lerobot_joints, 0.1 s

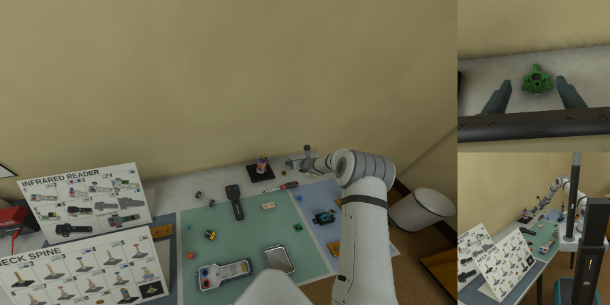R joints -31 66 77 -78 -21 -125, 686 464 39, 35 63 -69, 88 -48 1, 69. Torso joints 559. Base. Head 50 46. Camera -24 212 796, 44 53 -72, 77 -64 0
{"j1.pos": -30.7, "j2.pos": 65.6, "j3.pos": 76.9, "j4.pos": -78.2, "j5.pos": -21.4, "j6.pos": -125.5, "grip.pos": 62, "t1.pos": 559.1, "forward.pos": 0.0, "left.pos": 0.0, "turn_left.pos": 0.0, "pan.pos": 50.0, "tilt.pos": 46.1}

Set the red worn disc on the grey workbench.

{"j1.pos": -31.6, "j2.pos": 58.4, "j3.pos": 85.8, "j4.pos": -75.4, "j5.pos": -20.8, "j6.pos": -127.1, "grip.pos": 37, "t1.pos": 559.1, "forward.pos": 0.3, "left.pos": 0.0, "turn_left.pos": 0.0, "pan.pos": 50.0, "tilt.pos": 46.1}
